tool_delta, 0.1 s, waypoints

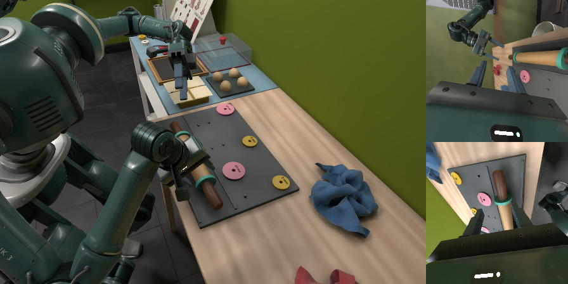R -31 519 423, 35 87 35, -80 47 -37, 60. L -84 419 635, 7 37 -93, 13 92 37, 44. Base. Camera 655, 0 70 72, 100 -1 0

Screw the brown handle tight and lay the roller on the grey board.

R500500499500500500500 L500500500500500500501 B500500500
